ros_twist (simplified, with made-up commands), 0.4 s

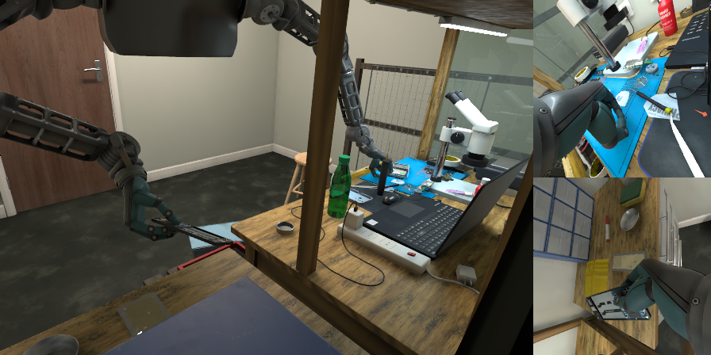R 363 -125 169, 70 69 -22, 40 -62 -68, 0, tips 20 42 123, 21 56 126, 2 51 124, -12 47 118. L 119 787 15, 4 8 -100, -41 -91 -9, 0, tips 18 -41 107, 19 -52 108, 7 -44 69, -10 -42 61. Base. Camera 937 -266 516, -79 48 -39, 51 86 4

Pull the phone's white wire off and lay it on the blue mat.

right_twist: {linear: {x: 0.000, y: 0.000, z: 0.000}, angular: {x: 0.00, y: 0.00, z: 0.00}}
right_gripper: {position: 0.000}
right_thumb: {thumb_x: 0.000, thumb_y: 0.000, thumb_z: 0.000}
right_index: {index_x: 0.000, index_y: 0.000, index_z: 0.000}
right_middle: {middle_x: 0.000, middle_y: 0.000, middle_z: 0.000}
right_ring: {ring_x: 0.000, ring_y: 0.000, ring_z: 0.000}
left_twist: {linear: {x: -0.001, y: -0.001, z: -0.019}, angular: {x: 0.00, y: 0.00, z: 0.00}}
left_gripper: {position: 0.001}
left_thumb: {thumb_x: -0.002, thumb_y: 0.003, thumb_z: 0.001}
left_index: {index_x: 0.000, index_y: 0.000, index_z: 0.000}
left_middle: {middle_x: 0.000, middle_y: 0.000, middle_z: 0.000}
left_ring: {ring_x: 0.000, ring_y: 0.003, ring_z: 0.003}
cmd_vel: {linear: {x: 0.000, y: 0.000}, angular: {z: 0.000}}
